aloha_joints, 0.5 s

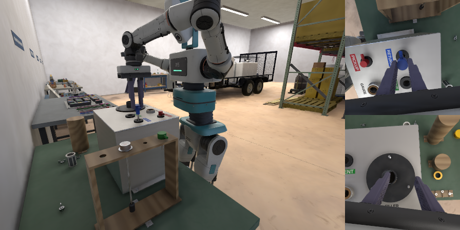R joints 116 49 -95 130 -87 82 82, 409 -148 391, 36 9 -93, 1 -100 -9, 62. L joints 129 35 -120 106 -61 78 -20, 429 164 368, 0 0 -100, 98 19 0, 25. Torso joints 400. Base. Camera 576 847 522, -40 -87 -28, -91 42 -2
[2.245, 0.618, -2.093, 1.844, -1.072, 1.361, -0.352, 0.20, 2.029, 0.862, -1.653, 2.267, -1.522, 1.433, 1.423, 0.48, 0.400, 0.000, 0.000, 0.000]

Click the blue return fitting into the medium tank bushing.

[2.194, 0.612, -2.146, 1.881, -1.134, 1.267, -0.325, 0.00, 2.029, 0.861, -1.653, 2.267, -1.522, 1.433, 1.423, 0.48, 0.399, 0.000, 0.000, 0.000]
